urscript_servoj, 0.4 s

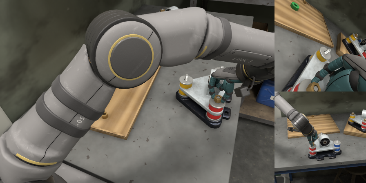R joints 32 44 -18 70 50 80 -113, 481 -251 98, 0 0 -100, 61 79 0, 5, tips 8 26 105, 19 50 105, 5 38 59. Torso joints 531. Base. Camera 12 -246 516, 66 34 -67, 41 -91 -6
servoj([0.5559, 0.7630, -0.3181, 1.2161, 0.8729, 1.4016, -1.9701])
rq_move(239)
set_thumb([0.008, 0.026, 0.105])
set_index([0.019, 0.050, 0.105])
set_middle([0.005, 0.038, 0.059])
set_torso([0.531])
set_base([0.000, 0.000, 0.0000])

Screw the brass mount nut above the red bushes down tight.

servoj([0.5559, 0.7621, -0.3184, 1.2173, 0.8729, 1.4009, -1.9703])
rq_move(255)
set_thumb([0.017, 0.038, 0.101])
set_index([0.015, 0.040, 0.101])
set_base([0.000, 0.000, -0.0003])
